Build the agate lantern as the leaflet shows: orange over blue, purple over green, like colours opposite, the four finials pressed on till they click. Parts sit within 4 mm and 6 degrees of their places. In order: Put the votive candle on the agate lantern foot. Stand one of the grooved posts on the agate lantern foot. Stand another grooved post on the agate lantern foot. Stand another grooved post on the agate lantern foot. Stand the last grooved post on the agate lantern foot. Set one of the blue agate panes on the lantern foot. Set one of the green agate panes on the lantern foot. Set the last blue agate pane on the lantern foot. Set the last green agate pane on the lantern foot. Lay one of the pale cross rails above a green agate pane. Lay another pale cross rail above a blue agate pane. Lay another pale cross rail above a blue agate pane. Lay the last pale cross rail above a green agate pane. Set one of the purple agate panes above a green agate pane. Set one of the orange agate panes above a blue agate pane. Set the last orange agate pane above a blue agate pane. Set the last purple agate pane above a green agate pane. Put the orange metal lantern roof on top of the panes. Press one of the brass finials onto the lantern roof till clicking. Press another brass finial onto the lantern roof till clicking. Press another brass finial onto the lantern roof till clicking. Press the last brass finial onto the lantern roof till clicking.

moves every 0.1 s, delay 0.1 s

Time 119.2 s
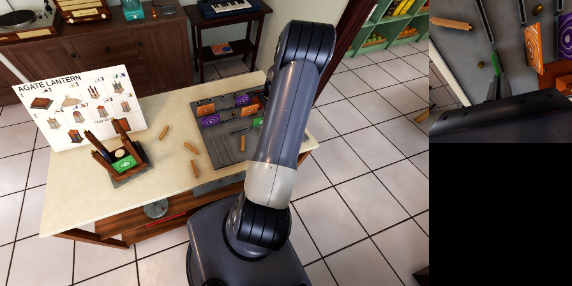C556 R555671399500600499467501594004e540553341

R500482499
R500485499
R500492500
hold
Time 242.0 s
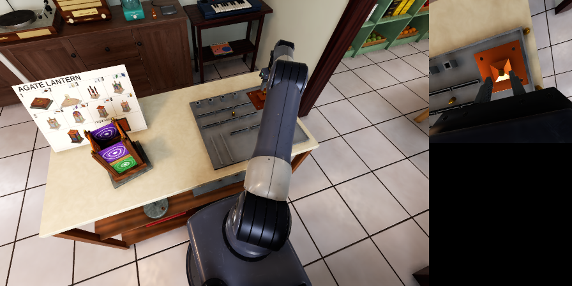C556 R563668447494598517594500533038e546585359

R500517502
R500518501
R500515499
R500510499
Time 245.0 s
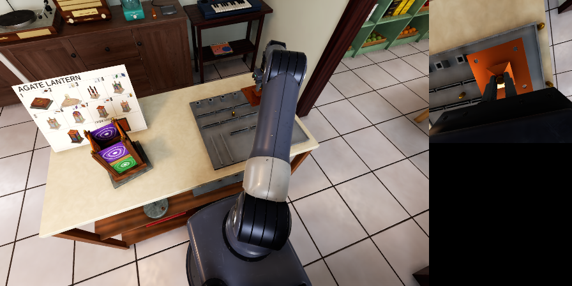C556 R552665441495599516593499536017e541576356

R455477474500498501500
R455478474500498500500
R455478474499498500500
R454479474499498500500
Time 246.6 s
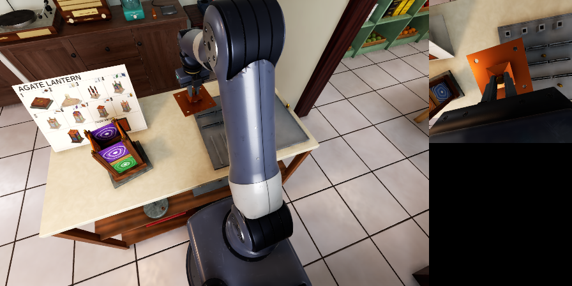C556 R473633397493599516589499547017e507535319

R454482473499498501500
R454482474500497500500
R455482474500497500500
R454483473500498501500
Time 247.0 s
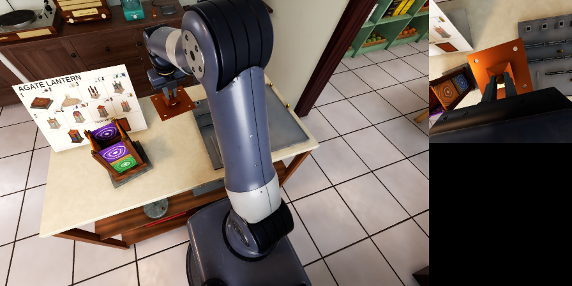C556 R453625385492599515587499550017e501533312

R454484473500498501500
R455485473
R454485474500498501500
R455486474500497501500
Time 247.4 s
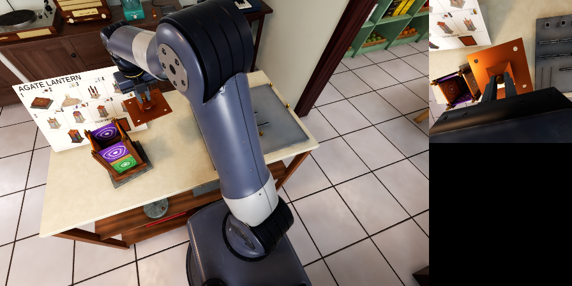C556 R433619374491598515586500552017e495533307

R454487473
R453488473500498500500
R454492473500498500500
R455495474500497501500
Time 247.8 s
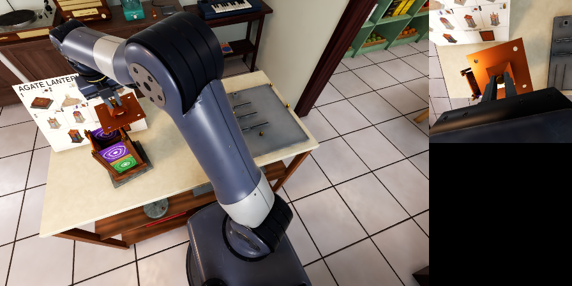C556 R413614362491598515584499555017e486536305

R462503477
R472510483
R485512491500499500500
R495510497
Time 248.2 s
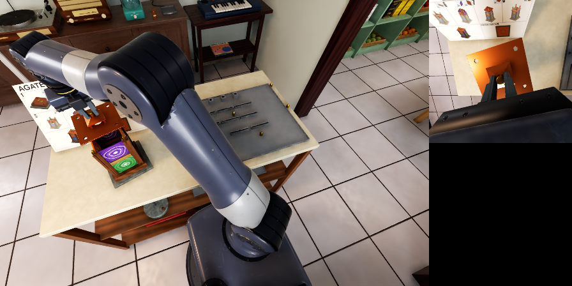C556 R398617353490598515583500556017e476541304

R501505499
R502501499
hold
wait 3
R503499500
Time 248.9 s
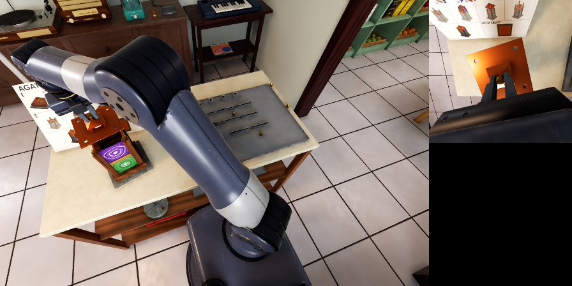C556 R397619353490598515582500557017e475542304

hold
hold
R502498500
hold
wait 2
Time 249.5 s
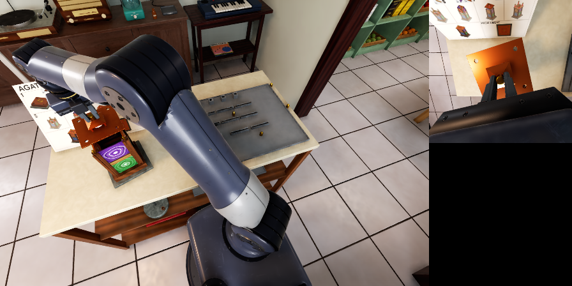C556 R397619353491598514582500557017e475542304

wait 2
R505499494
R509500488500501501500
R511500485
R511502486
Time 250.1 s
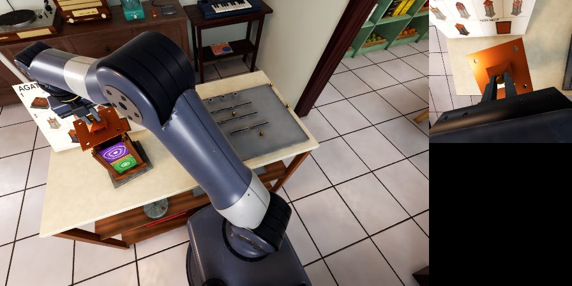C556 R400620350490598515583500556017e477540302

R507505491
R503508497
R501507500
R502506500
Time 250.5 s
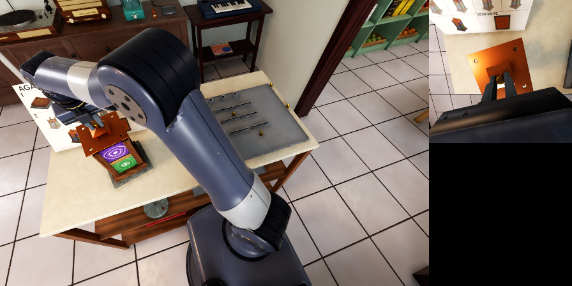C556 R402623347490598515583500556017e479538300

R502506500
R501508500
R501508499
R501506499
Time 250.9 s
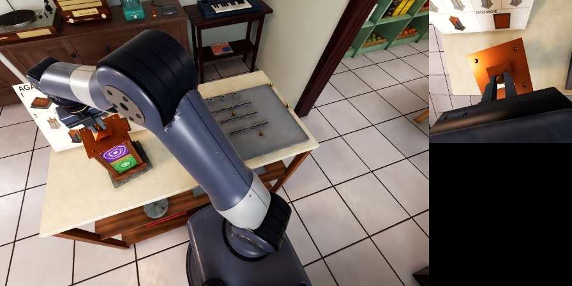C556 R402627348490598515583500556017e478539301

hold
hold
R501500500
hold
R501500500500500500515
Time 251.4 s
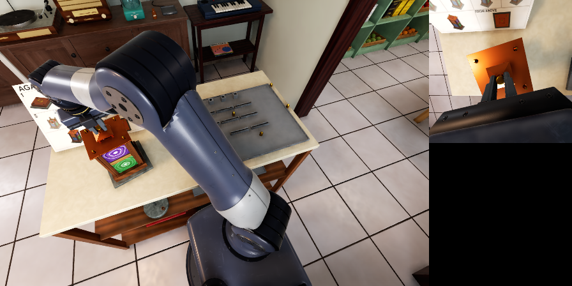C556 R402628348490598515583500556017e477540301

hold
hold
hold
R502497499
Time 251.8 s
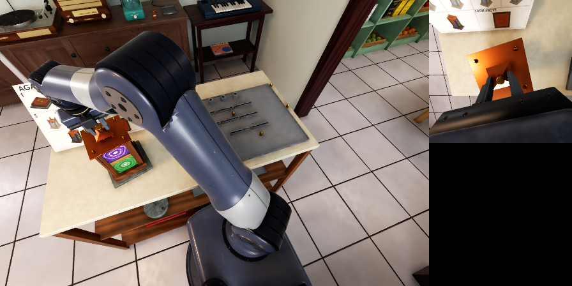C556 R402628348491598515583500556032e477540301

R502488499
R503478500
R510474505
R520476511499501500500
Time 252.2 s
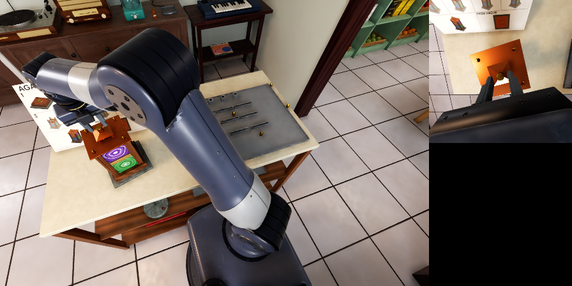C556 R402622348490598515583500556032e478538300

R533488519
R544500525499500499500
R549510527498500498500
R548514527498501498500
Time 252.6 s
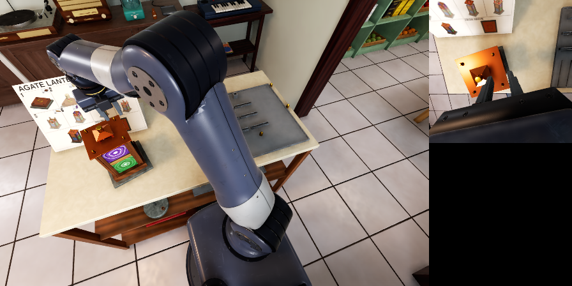C556 R417619357491599513583500556032e487534301

R548518527
R548519526499501499500
R548521526498501499500
R546522526
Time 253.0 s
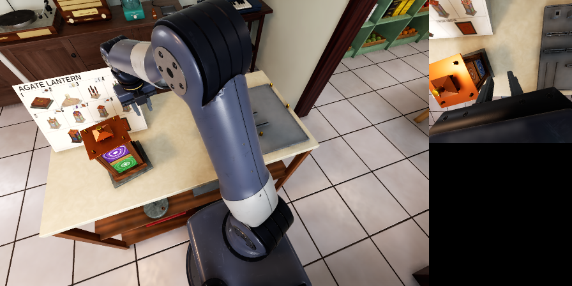C556 R437627368493599510584500555032e494533306

R546523527499500498500
R546523526499501498500
R545523525499501499500
R546523525499501499500
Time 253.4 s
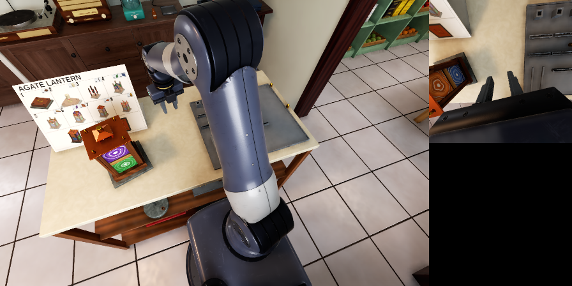C556 R457637380495600508584500554032e499534313

R546523526499500498500
R545523526499500498500
R545523525499501499500
R547524525499501499500
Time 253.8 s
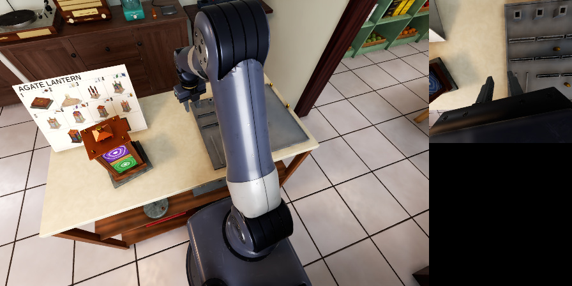C556 R476648391496600506584500554032e503538323

R546523526499501499500
R545524526499500498500
R545524526499500498500
R544524525499501499500
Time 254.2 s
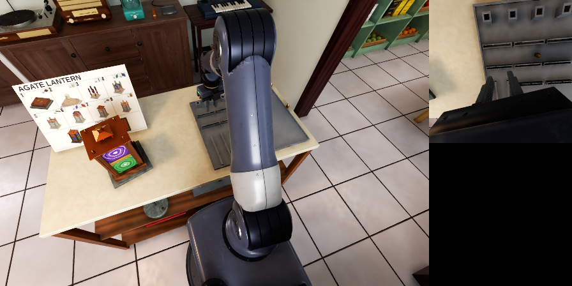C556 R495658403498600503585500553032e510545335

R544524524499501499500
R543524523499500499500
R538522521499500499500
R531519517499501499500
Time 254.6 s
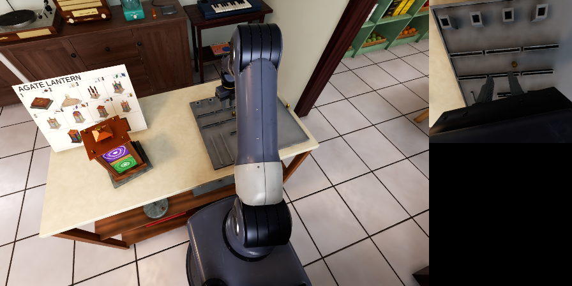C556 R514669413499600501585501553032e518556346

R521514511
R512510505
R505505502
hold
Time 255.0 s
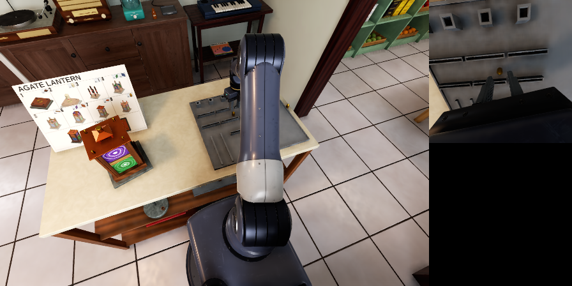C556 R522675418499600500586501552032e523563351

hold
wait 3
R498499498
hold
hold
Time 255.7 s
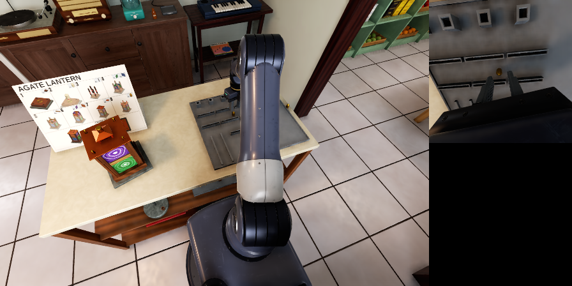C556 R521675418500600500586500552032e523564352

hold
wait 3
R500505498
R499512497
R499517497
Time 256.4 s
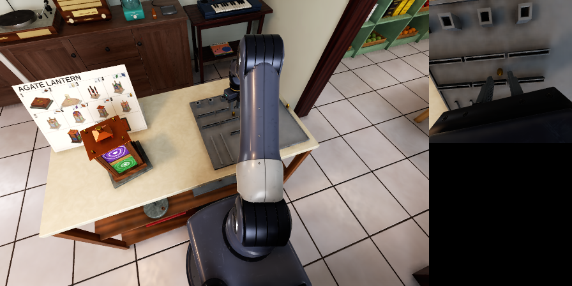C556 R521677418500600500586500552032e523564352

R500518498
R500515499
R500511499
R500506500
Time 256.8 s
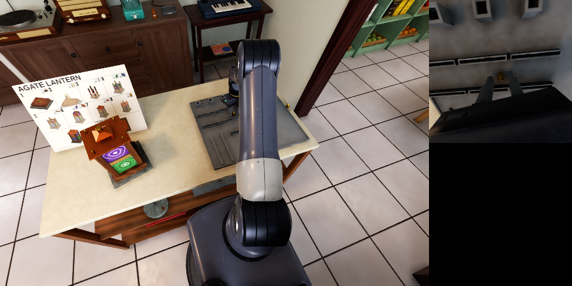C556 R521684417500600500586500552032e522568354

R501503500
R501501499
hold
R500499499500500499468
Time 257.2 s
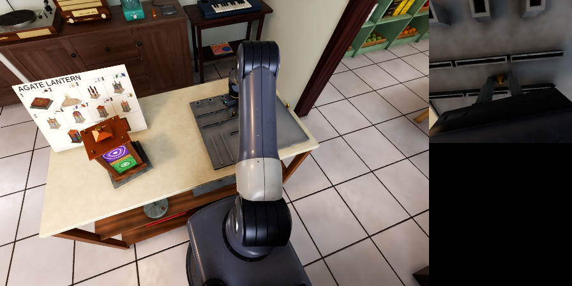C556 R521686417500600500586500552032e522569355

R500499499
hold
hold
hold
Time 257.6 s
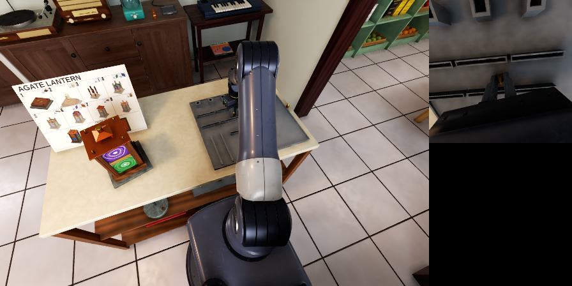C556 R521686417501600500586499552015e522569355

hold
R500498499
R500495499
R500491499
R500490499
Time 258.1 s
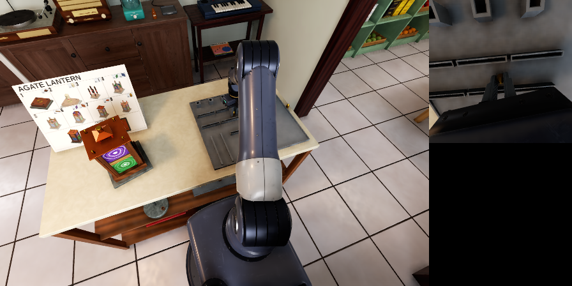C556 R521684417501600500586499552015e522569355

R500491499
hold
hold
hold
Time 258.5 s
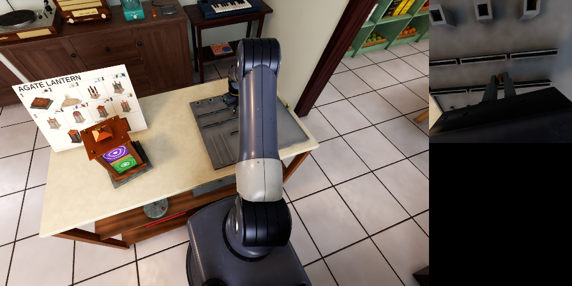C556 R521682417501600500586499552015e522567354

R501499499
hold
R502499499
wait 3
R495493496
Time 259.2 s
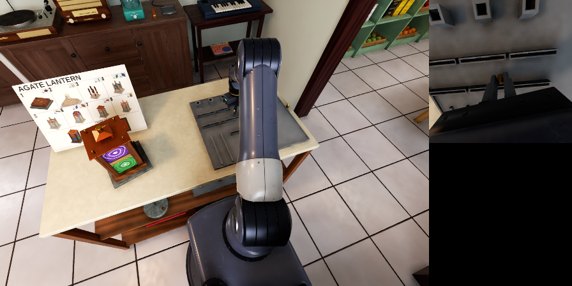C556 R521682417501600500586499552015e522567354

R489487491
R478480484500499500500
R469476477
R463473473
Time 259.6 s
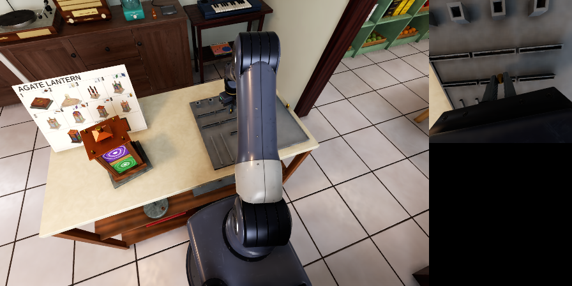C556 R514676412501600500585499552015e519562350

R462474472
R461475472499499501500
R460475471
R461476471
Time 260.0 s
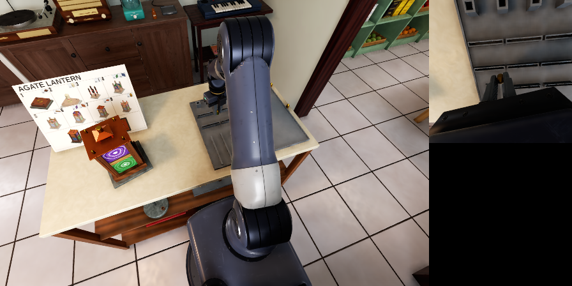C556 R498665400500600500585500553015e511550340

R460476471
R460477471500499500500
R460477471
R461477471
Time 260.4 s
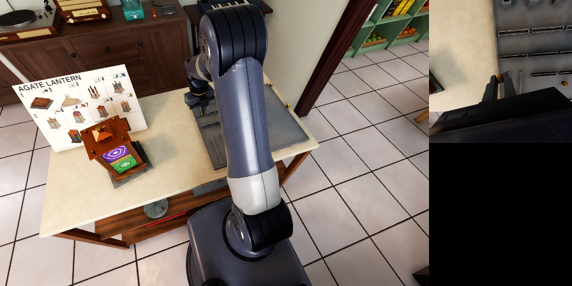C556 R480655388501600500584499554015e504542329

R461477471
R461477471499499501500
R461477471
R460476471
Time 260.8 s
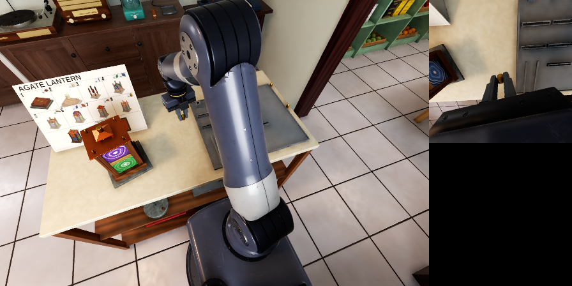C556 R463645376501600500584500555015e499537318

R460477471
R460477471500499501500
R460478471
R460479471
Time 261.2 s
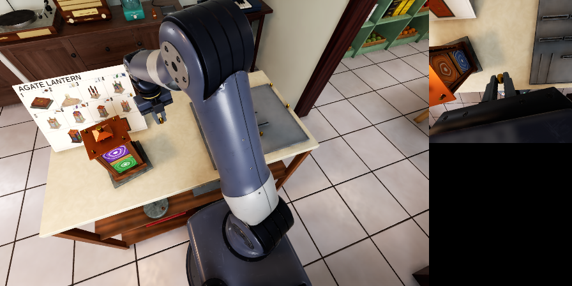C556 R446635363500600501583500555015e495534309

R459480470
R461482471499499500500
R463486473
R468492476
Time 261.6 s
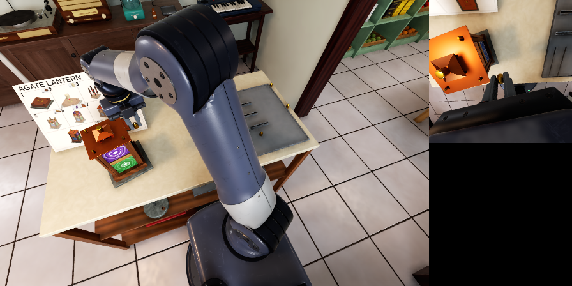C556 R428627351501600500583500556015e490534303

R475498481
R486504489
R495508496
hold
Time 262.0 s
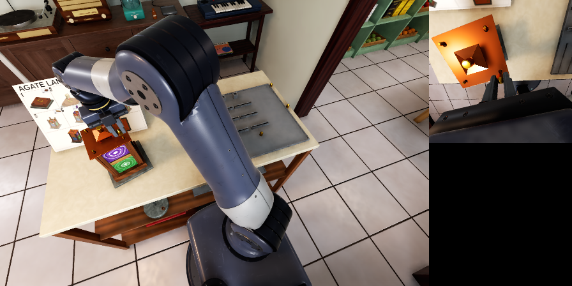C556 R419627344501600500583500556015e485535301

R502501500
hold
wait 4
R501503500500499500500
R501506500
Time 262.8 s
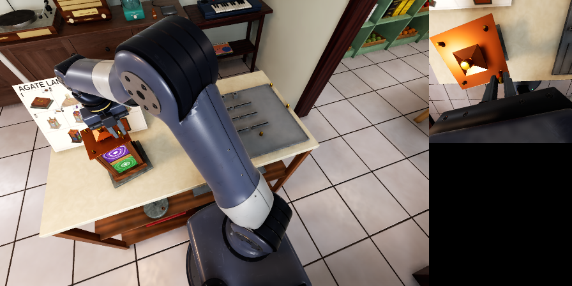C556 R419628344500600500583500556015e484536302

R501507500
R502506500
R502507500
R501508500
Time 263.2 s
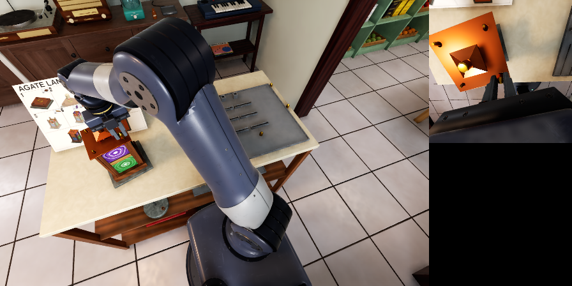C556 R419631344500600500582500557015e483536302

R501508500
R501507500
hold
R502505499500500500500
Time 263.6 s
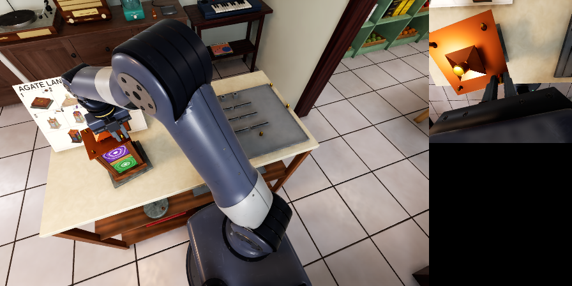C556 R419634344500600500582500557015e482537303

hold
hold
R501501500
R502498500
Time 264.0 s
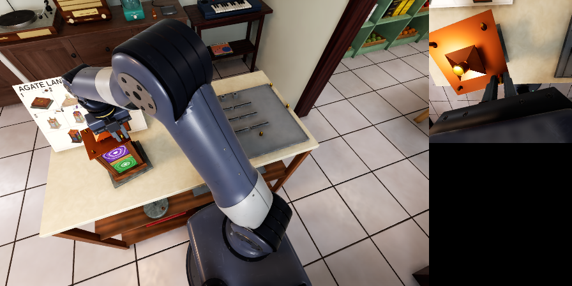C556 R419634344500600500582500557015e482537303

R502497499
hold
hold
hold
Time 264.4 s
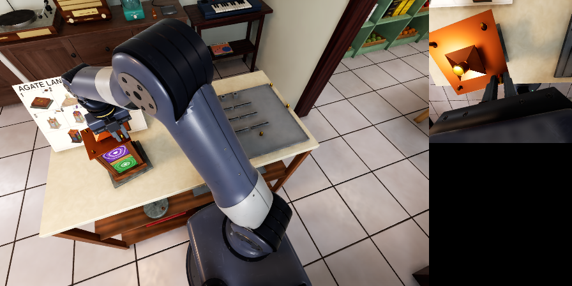C556 R419634344500600500582500557015e483537303

R501498500
hold
hold
hold
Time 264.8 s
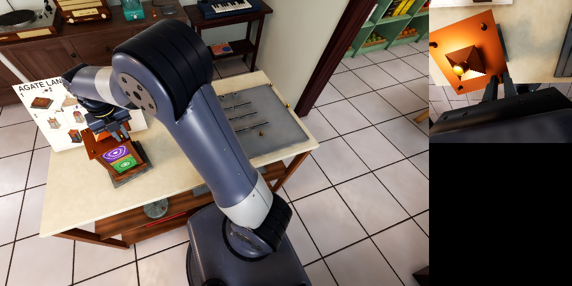C556 R419634344500600500582500557015e482537303

R501502500
R501504500
R502504499
R502503499
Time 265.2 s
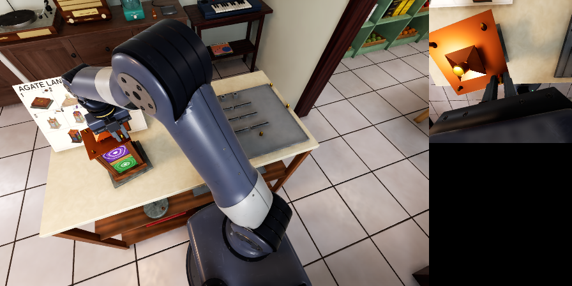C556 R419634344500600500582500557015e482537303

R501502499
R501500500500500500515
hold
hold
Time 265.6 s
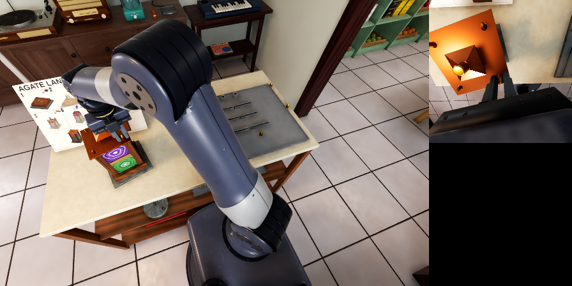C556 R419634344500600500582500557015e482537303

hold
R502497499
R502487499
R503476500
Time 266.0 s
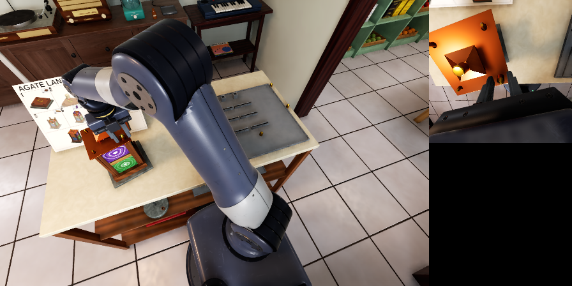C556 R419634344500600500582500557030e482537303

R511472503
R522475506500500500505
R537486511
R549498514500501500500
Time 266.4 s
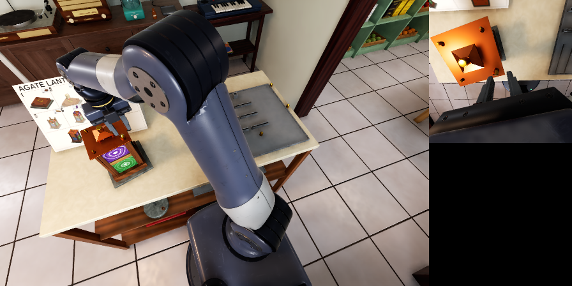C556 R423624345500600500582500557030e488533300

R553508516500501500497
R554512516
R554516516
R553517515500501499500
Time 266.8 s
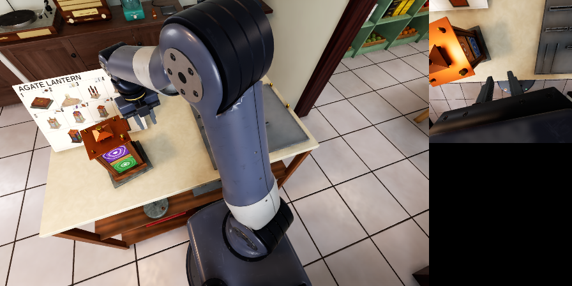C556 R445626352499600500583501556032e499529300

R552519515
R552520516
R552520516501501500500
R551521515
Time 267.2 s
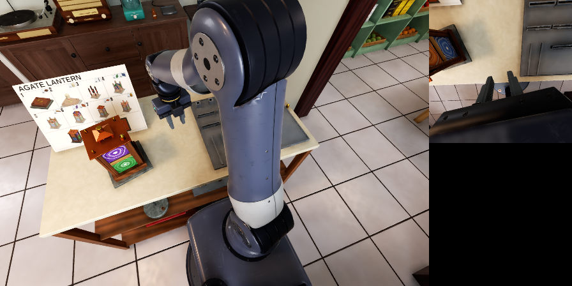C556 R467634359500600500583500555032e506528301

R550521515
R551521515500501499500
R551521515
R551522515
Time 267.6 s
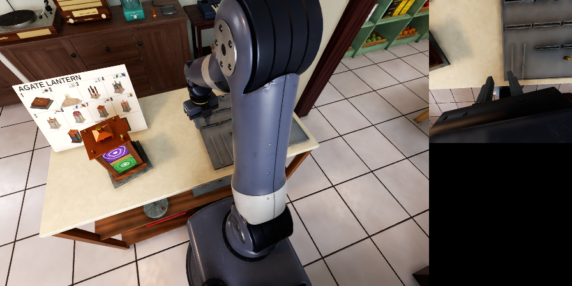C556 R488643366499600500584501554032e512528307

R550522515
R551522515
R551522516501501499500
R550522516
